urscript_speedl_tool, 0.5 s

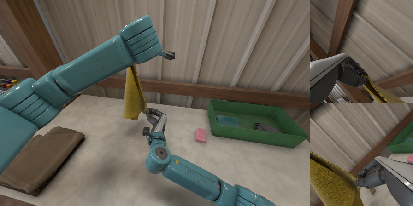R -30 369 406, -62 7 79, 79 0 62, 0, tips 16 39 126, 21 54 126, 4 49 125. L -88 134 459, -26 77 58, 23 64 -73, 0, tips 14 -38 125, 23 -51 126, 4 -52 126. Base. Head -2 38. Camera 585, 0 62 79, 100 0 0

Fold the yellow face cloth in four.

speedl(in_tool([0.001, 0.005, -0.007, 0.03, -0.06, -0.02]), a=5) # right
rq_move(255) # right
set_thumb([0.000, 0.000, 0.000]) # right
set_index([0.000, 0.000, 0.000]) # right
set_middle([0.000, 0.000, 0.000]) # right
speedl(in_tool([-0.003, 0.004, 0.000, 0.00, 0.04, 0.02]), a=5) # left
rq_move(255) # left
set_thumb([0.000, 0.000, 0.000]) # left
set_index([0.000, 0.000, 0.000]) # left
set_middle([0.000, 0.000, 0.000]) # left
set_base([0.000, 0.000, 0.000])
set_head([0.00, 0.00])
